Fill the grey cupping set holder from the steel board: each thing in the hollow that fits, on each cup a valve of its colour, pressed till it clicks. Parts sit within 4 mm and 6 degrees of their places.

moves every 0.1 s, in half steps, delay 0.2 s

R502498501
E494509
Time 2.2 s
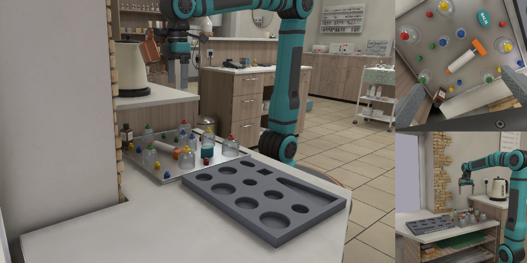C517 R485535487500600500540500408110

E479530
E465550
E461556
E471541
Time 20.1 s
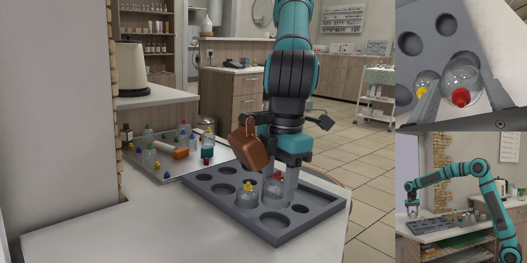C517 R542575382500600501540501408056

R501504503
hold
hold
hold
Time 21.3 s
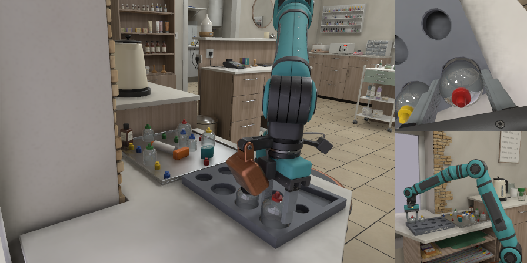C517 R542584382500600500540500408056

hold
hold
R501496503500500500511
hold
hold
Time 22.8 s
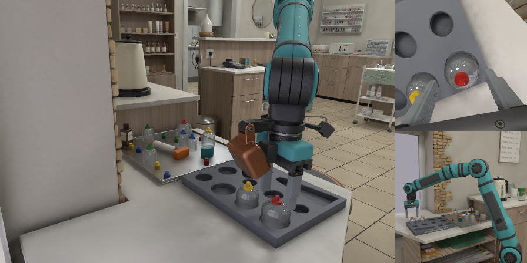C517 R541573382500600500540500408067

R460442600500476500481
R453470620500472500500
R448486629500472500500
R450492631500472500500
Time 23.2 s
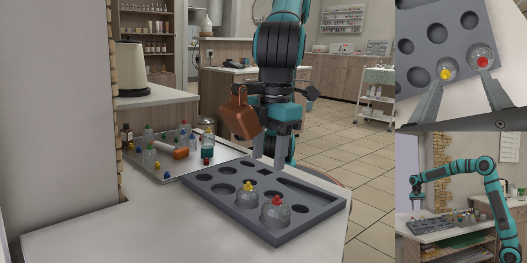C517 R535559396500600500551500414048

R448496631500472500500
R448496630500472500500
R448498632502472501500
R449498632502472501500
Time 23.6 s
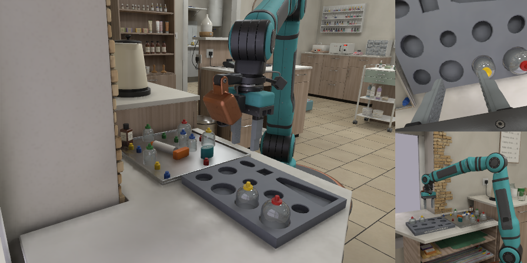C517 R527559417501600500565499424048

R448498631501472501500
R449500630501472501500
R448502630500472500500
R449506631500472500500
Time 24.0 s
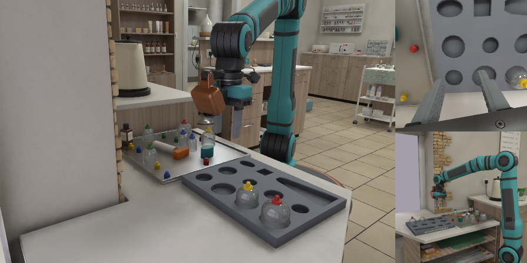C517 R518559439500600500576500435048

R447510630501472502500
R448520629501472502500
R450526627501472502500
R450534626501470502500
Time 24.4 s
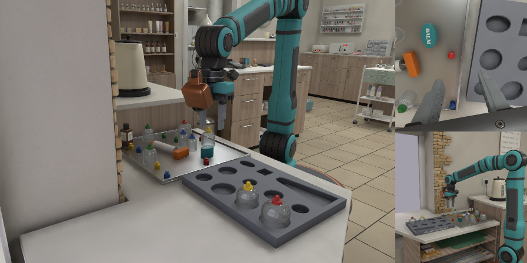C517 R509561460500600500585499448048

R452538623501472502500
R454542614501474502500
R461542599501480502500
R471542572501486502500
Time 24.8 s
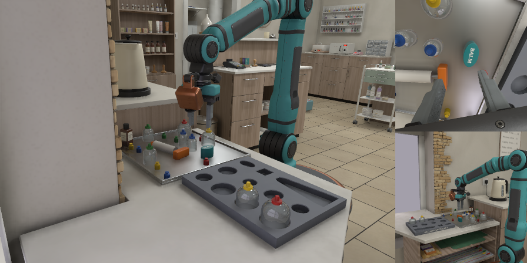C517 R502566477500600500592500461048

R482538545
R491526522
hold
hold
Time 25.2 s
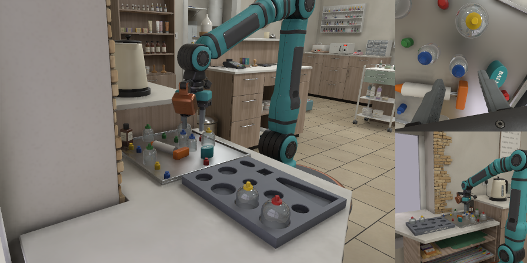C517 R497573489500600500595500468048

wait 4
R502498499
hold
hold
R500498500
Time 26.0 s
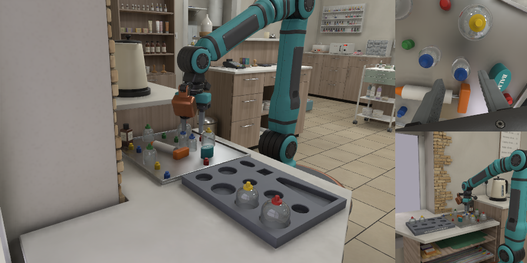C517 R497574489499600500595500468048

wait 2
R501518502
R499536504
R499552504
R499552503
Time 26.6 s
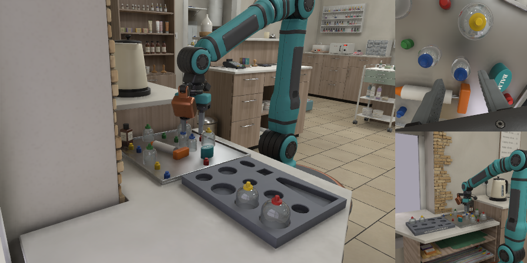C517 R497577489500600500595500468048

R501544502
R502530499500500500500
R503516501
hold
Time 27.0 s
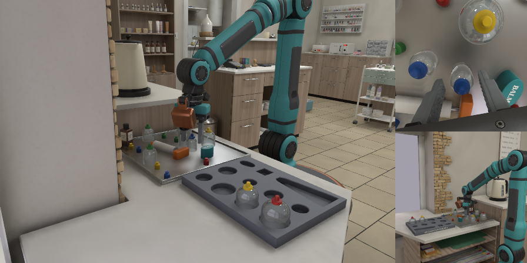C517 R497584489500600500595500468048

hold
R501498502500500500460
R501498502500500500460
R501498502500500500462
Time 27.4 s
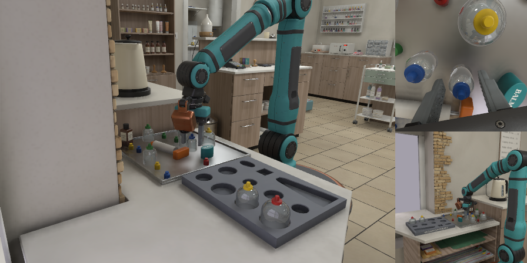C517 R497585489500600500595500468038

hold
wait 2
R502478499
R504456494
R517432475
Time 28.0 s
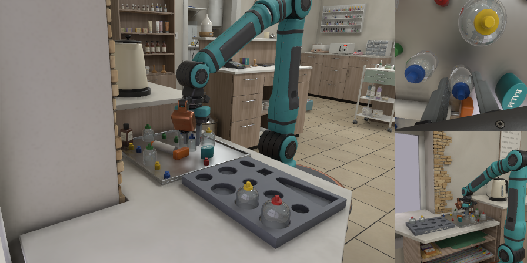C517 R497585489500600500595500468033

R534420451
R552424421
R566438400
R574458387
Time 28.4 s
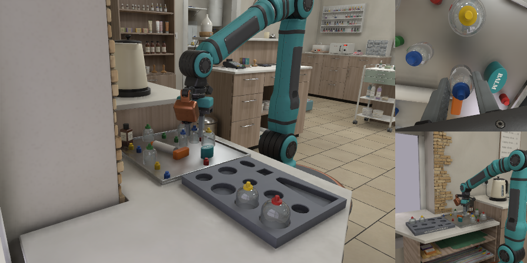C517 R501574482499600500595501468033

R578474379
R581486378
R581492376
R581496378
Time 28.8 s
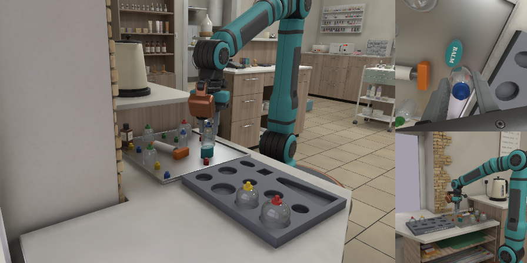C517 R513568463499600501595501468033

R581498376
R581500378
R581500376
R581502376
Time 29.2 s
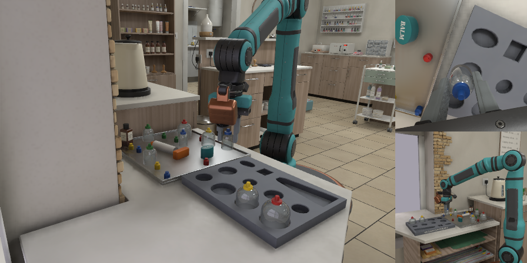C517 R526568443499600501595501468033

R581506378
R580512378
R580516378
R580522378
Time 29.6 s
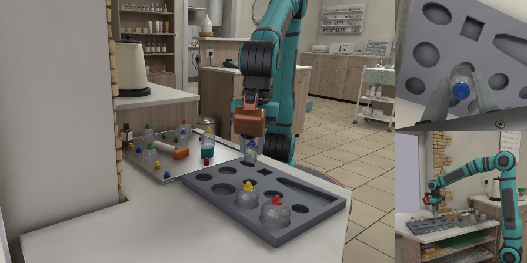C517 R539569423499600501595501468033

R578526381
R573528389
R564528403
R549528427
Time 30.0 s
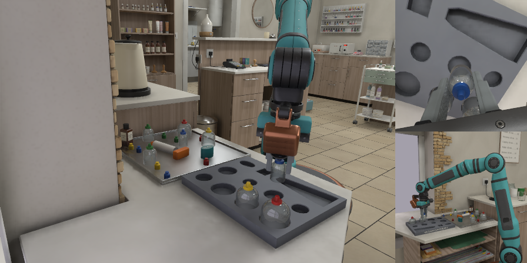C517 R551573403499600501595501468033

R532528451
R516520473
hold
hold
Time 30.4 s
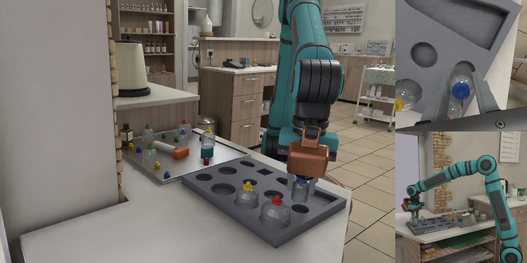C517 R558578393500600501595500468033

R503498501
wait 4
R501496504
hold
hold
R499506504
R499514504
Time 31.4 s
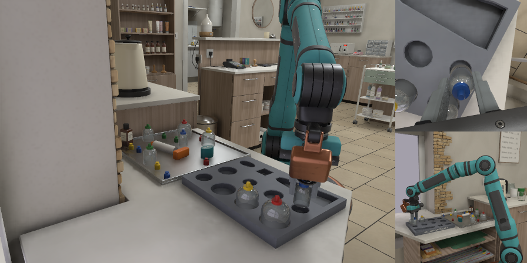C517 R558578393500600500595500468033

R499524504
R501528502
R501526502
R501520502
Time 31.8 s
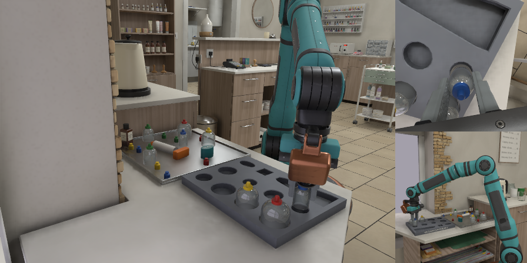C517 R558580393500600500595500468033

R501512502
hold
hold
hold
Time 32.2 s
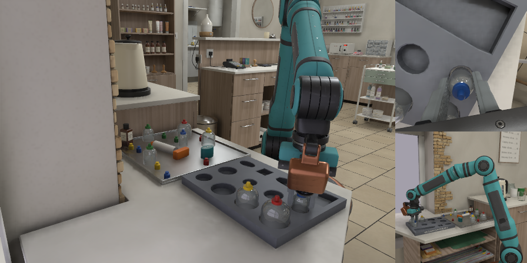C517 R558585393500600500595500468033

hold
R501498502500500500511
hold
hold
R501496502
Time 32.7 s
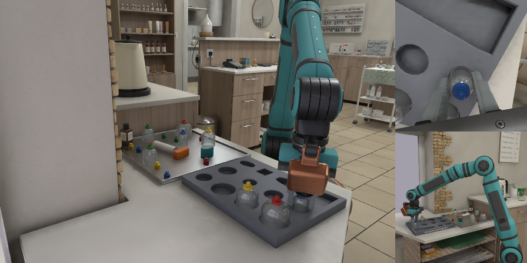C517 R558585393500600500595500468042

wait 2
R501476502
R501452502
R501418502
R499394504
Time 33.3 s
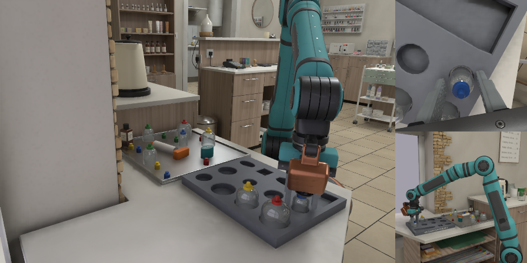C517 R558584393500600500595500468044

R491376510
R479372520500500500513
R452392539
R423422559
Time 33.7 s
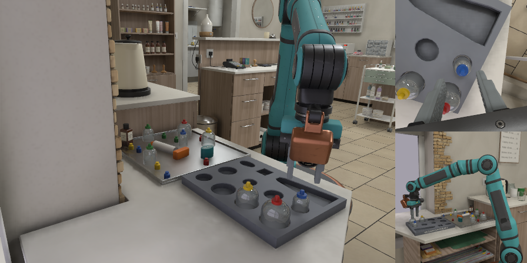C517 R557564394500600500595500468050

R400456573
R390476581
R388490586
R388494586
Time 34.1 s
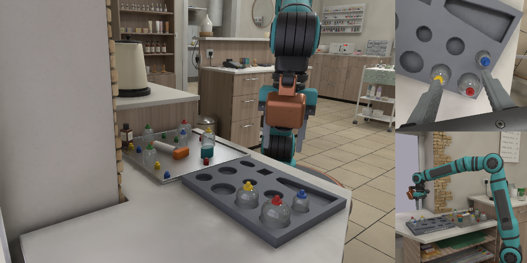C517 R545555402500600500595500468057

R386498587
R386498587
R386498587
R386498587
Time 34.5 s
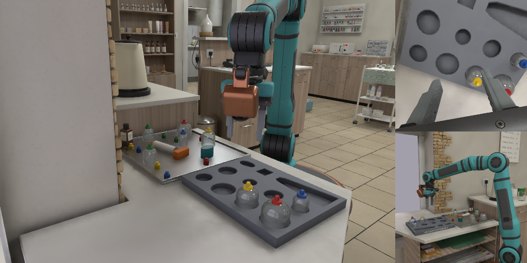C517 R524554418501600500595499468057

R386500587
R386504587
R386510587
R388516586
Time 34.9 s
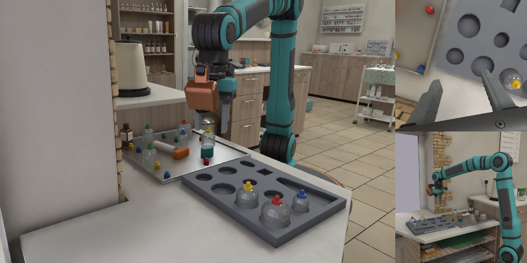C517 R505555431501600500595499468057

R387526584
R389536584
R390544581
R394550580
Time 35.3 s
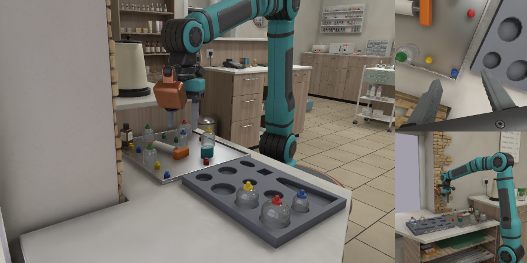C517 R489558443501600500595499468057

R404552572
R418552563
R441550545
R465546529
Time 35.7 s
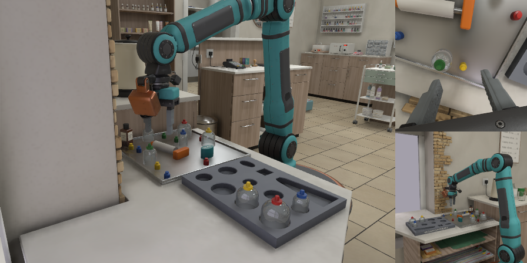C517 R470567457501600500595499468057

R484532514
hold
hold
hold
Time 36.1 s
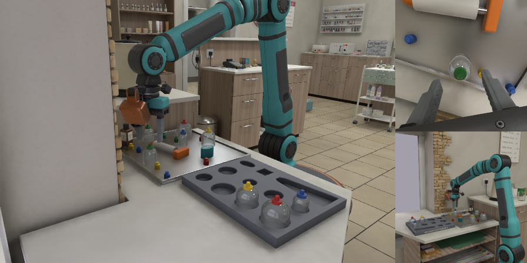C517 R466573460500600500595500468057

hold
R501518502
R501540502
R501556502
R501558502
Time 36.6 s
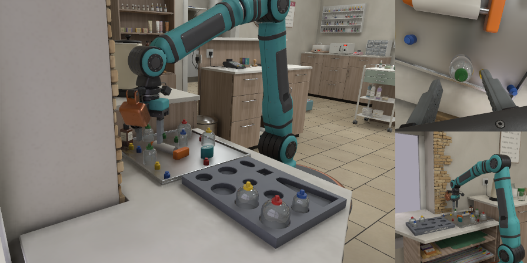C517 R465576460500600500595500468057

R503546501
R503532501
R501516502
hold
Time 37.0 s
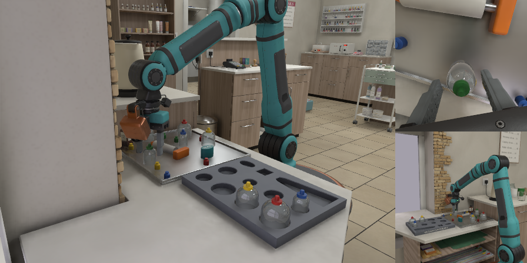C517 R465584460500600500595500468057

hold
R501498502500500500460
R503498501500500500460
R503498501500500500460
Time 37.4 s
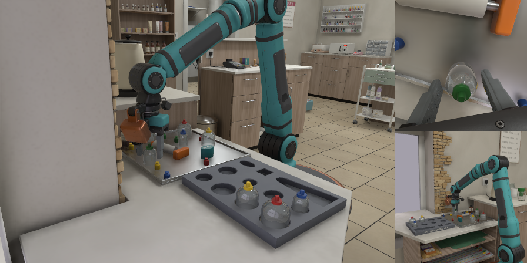C517 R465586460500600500595500468055

R503498501498500501490
R501498502498500501490
R501498502500500500490
hold
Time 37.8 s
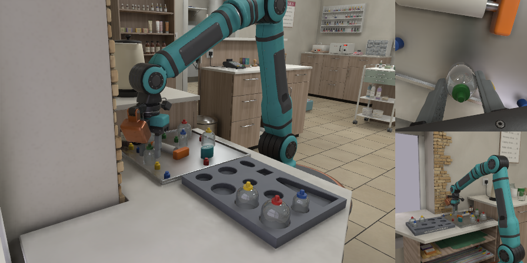C517 R466586460500600500595500468041

hold
hold
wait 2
R503478501
R508458497
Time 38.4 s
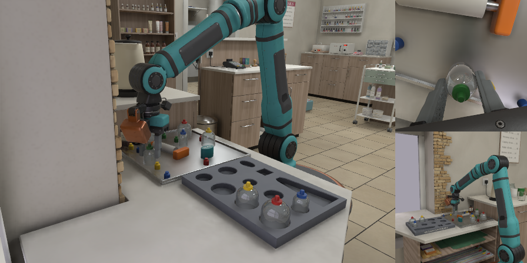C517 R466586460500600500595500468041

R528438484
R552430468
R578436451
R595448438
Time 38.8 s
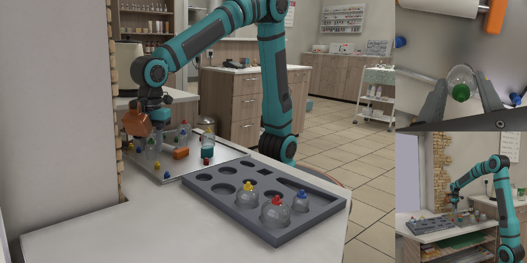C517 R468579459500600500595500468041

R608464432
R614476430
R616486430
R616492430
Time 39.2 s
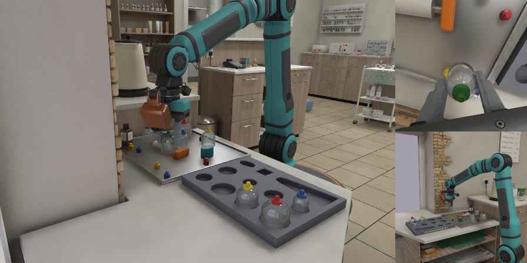C517 R485571447499600501595501468041

R617496427
R617500427
R617502427
R617504427
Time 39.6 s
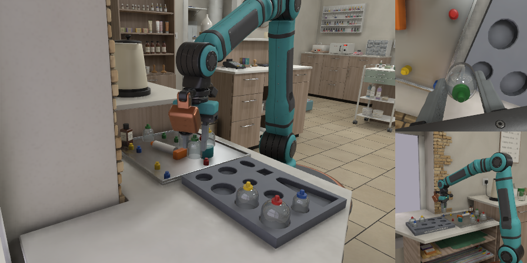C517 R504570435499600501595501468041

R617508427
R615512428
R615516428
R613518428
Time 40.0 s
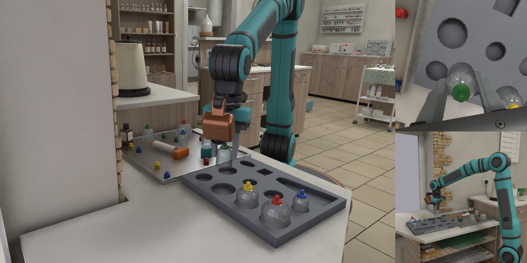C517 R523572423499600501595501468041

R607518435
R594518441
R571520455
R549520469
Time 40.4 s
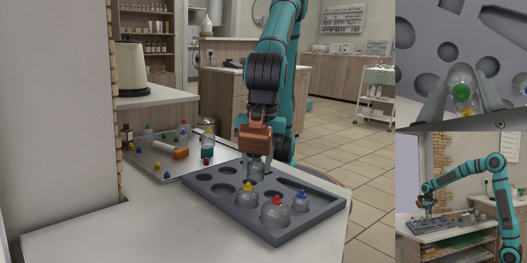C517 R541575412499600501595501468041

R528514484
hold
hold
hold
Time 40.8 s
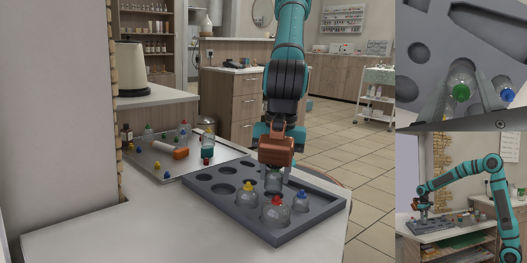C517 R547578408500600501595500468041

hold
R501506502
R501514502
R501524502
R501528502
